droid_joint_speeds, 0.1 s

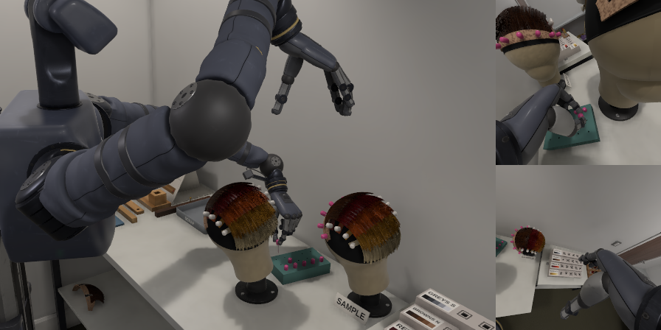R joints 130 40 -84 100 94 -97 60, 488 -149 618, 0 0 -100, 100 0 0, 96, tips 15 -12 123, 21 106 124, 4 106 125, -13 107 122, -28 104 102. L joints 69 46 -95 56 138 -59 -73, 573 281 111, -19 -18 -97, -43 90 -8, 0, tips 15 -36 124, 16 -57 125, 6 -44 66, -10 -40 58, -21 -41 52. Torso joints 755. Base. Camera 189 -1001 849, 20 91 -36, 98 -21 3

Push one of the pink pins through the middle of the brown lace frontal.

[0.00, 0.02, 0.00, 0.00, 0.00, 0.00, -0.01, 0.00, 0.000, 0.000, 0.000, 0.000, 0.000, 0.000, 0.000, 0.000, 0.000, 0.000, 0.000, 0.000, 0.000, 0.000, 0.000, -0.15, 0.75, 0.42, 0.66, 0.22, -0.23, -0.69, 1.00, 0.000, 0.000, 0.000, 0.000, 0.000, 0.000, 0.000, 0.000, 0.000, 0.000, 0.000, 0.000, 0.000, 0.000, 0.000, 0.000, 0.000, 0.000, 0.00]
